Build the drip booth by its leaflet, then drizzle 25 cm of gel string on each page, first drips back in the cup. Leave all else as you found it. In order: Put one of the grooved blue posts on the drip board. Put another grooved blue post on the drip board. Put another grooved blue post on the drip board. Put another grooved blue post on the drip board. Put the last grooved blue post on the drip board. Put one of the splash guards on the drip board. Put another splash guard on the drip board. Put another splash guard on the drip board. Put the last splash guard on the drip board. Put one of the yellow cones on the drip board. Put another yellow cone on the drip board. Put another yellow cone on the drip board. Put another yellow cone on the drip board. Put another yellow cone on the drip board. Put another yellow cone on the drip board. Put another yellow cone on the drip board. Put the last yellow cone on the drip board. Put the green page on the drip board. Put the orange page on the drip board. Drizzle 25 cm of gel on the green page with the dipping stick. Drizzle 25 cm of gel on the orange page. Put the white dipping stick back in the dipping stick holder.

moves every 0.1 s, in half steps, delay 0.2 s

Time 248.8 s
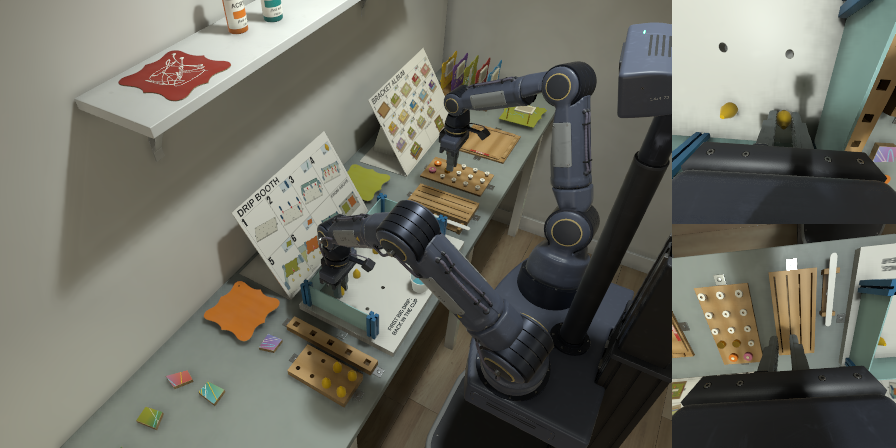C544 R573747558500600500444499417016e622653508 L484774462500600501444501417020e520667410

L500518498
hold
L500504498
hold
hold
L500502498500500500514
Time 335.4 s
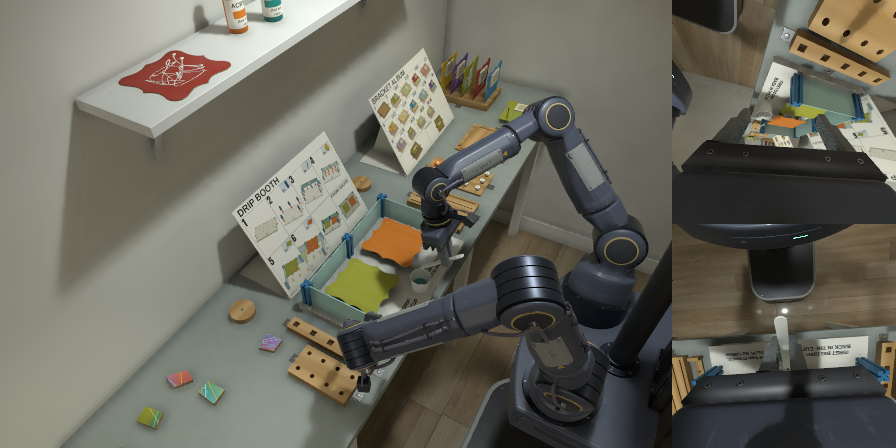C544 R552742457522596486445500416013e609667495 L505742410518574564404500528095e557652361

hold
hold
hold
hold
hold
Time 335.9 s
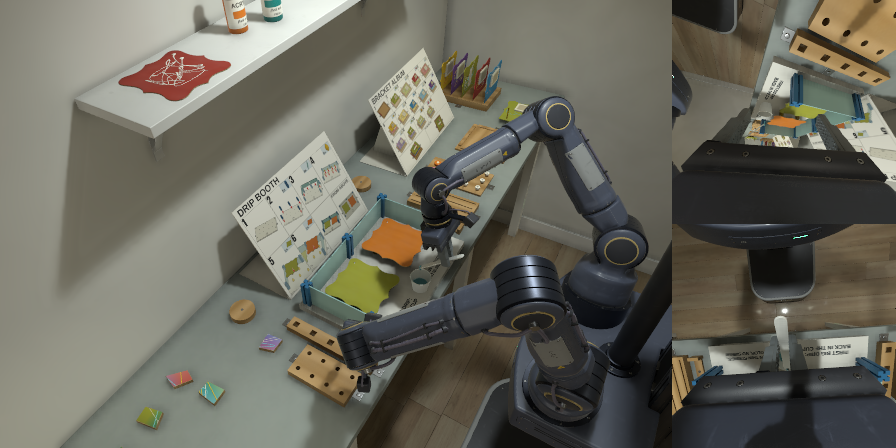C544 R552742457522596486445500416013e609667495 L505742410518574564404500528095e557652361

hold
hold
hold
hold
hold
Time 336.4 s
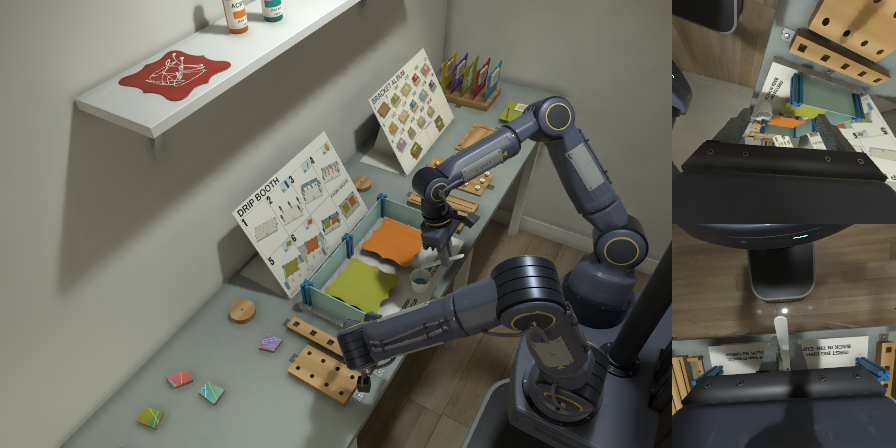C544 R552742457522596486445500416013e609667495 L505742410518574564404500528095e557652361

hold
hold
hold
R488504500501500504500
R474508500503500507500
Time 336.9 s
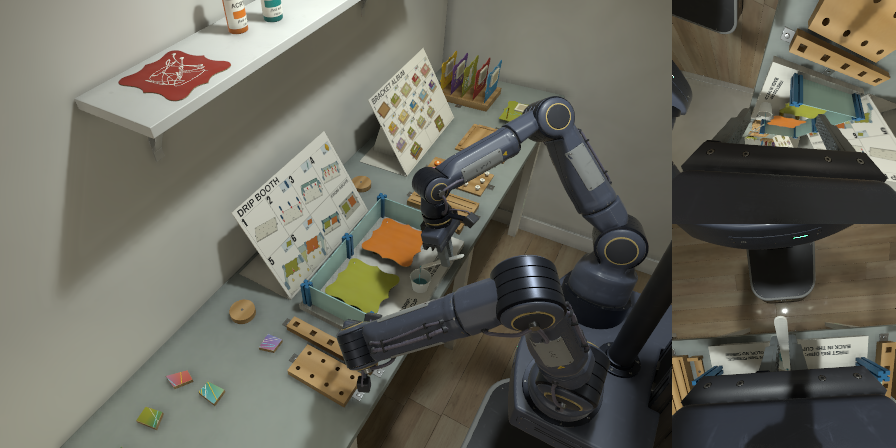C544 R552742457522596486445500416013e609667495 L505742410518574564404500528095e557652361

R465510501505502507500
R467510501505502507500
R467510501505500507500
R467510501505500507500
R466508499505500509500
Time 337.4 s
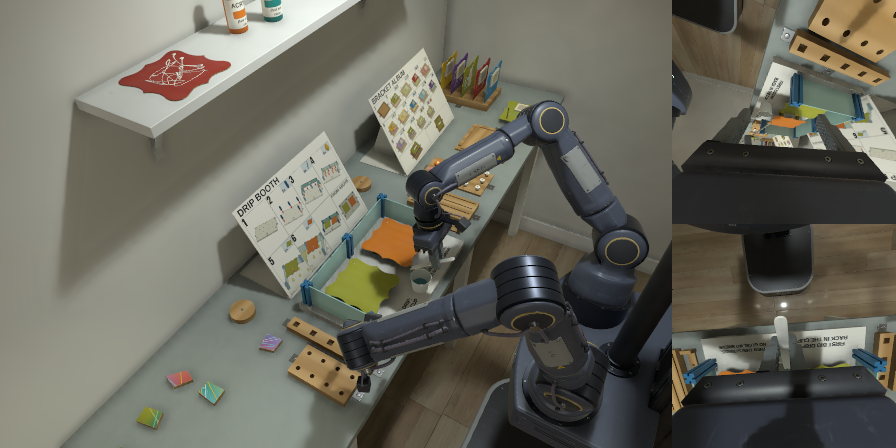C544 R545745457518598489444500417013e604670493 L505742410518574564404500528095e557652361

R466508499505500509500
R467508503503500507500
R467508505503500507500
R467508507503500507500
R467504507503500507500
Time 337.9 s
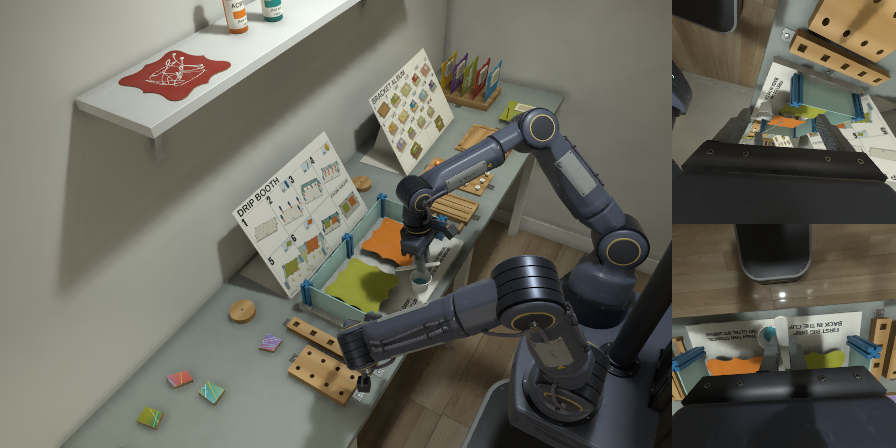C544 R536747458512599493444500417013e599673491 L505742410518574564404500528095e557652361

R468504512503500505500
R468502514503500505500
R468504514503500505500
R468502512503500507500
R468502510503500507500
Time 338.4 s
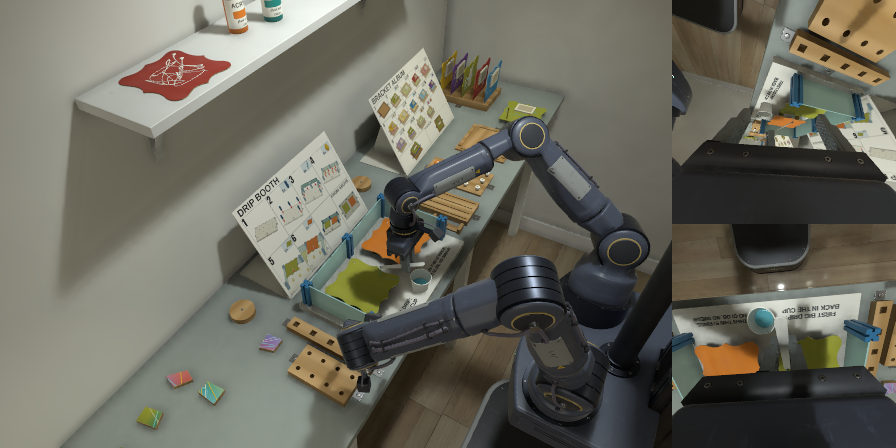C544 R526749460508600495444500417013e594677489 L505742410518574564404500528095e557652361

R467502507503500507500
R467502501503500505500
R469502493503500505500
R470500486
R475500480e476514470
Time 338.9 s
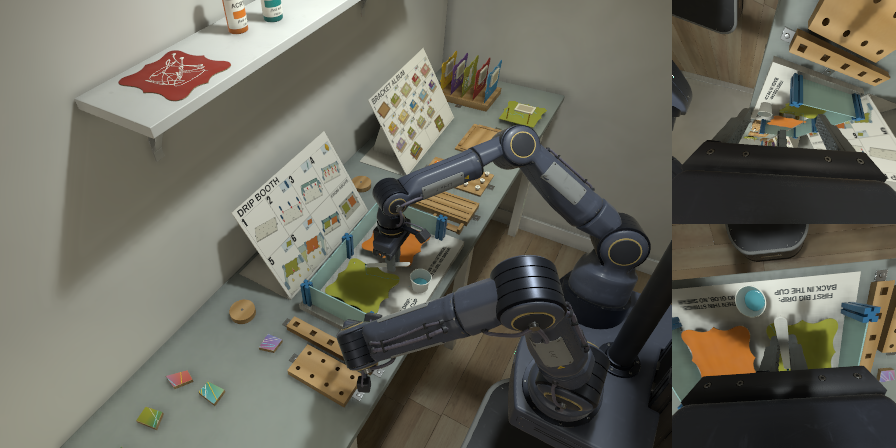C544 R517750462503600498444500417013e589681486 L505742410518574564404500528095e557652361

R479498475e478512469
R484498471
R488498468
R495498467
R505496464498500498500
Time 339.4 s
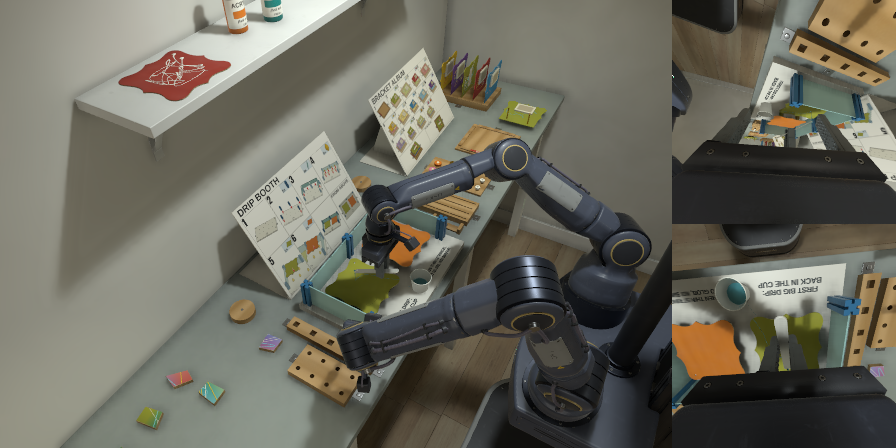C544 R511750456503600499444501417013e584684479 L505742410518574564404500528095e557652361

R515496468497500495500
R522494473497500495500
R530494476497500495500
R535494483497500495500
R538494489497500495500
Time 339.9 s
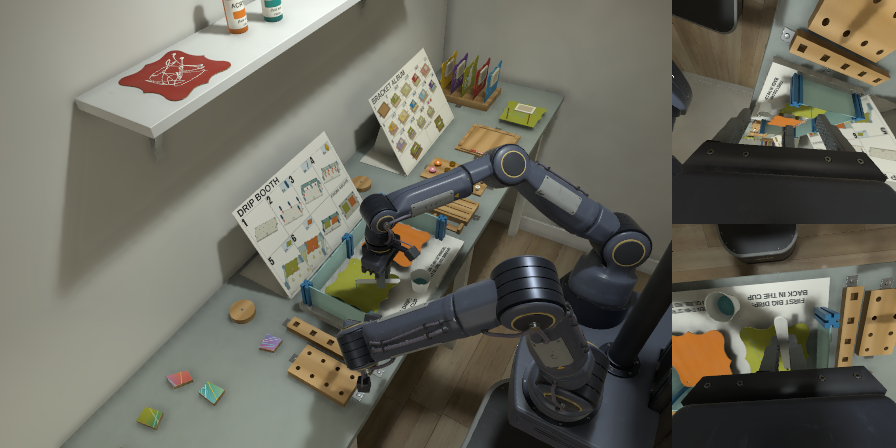C544 R513749447505600497444501417013e584683476 L505742410519574564404500528095e557652361

R538494499497500495500
R538494505
R536496513498500498500
R534498519498500498500
R531498523
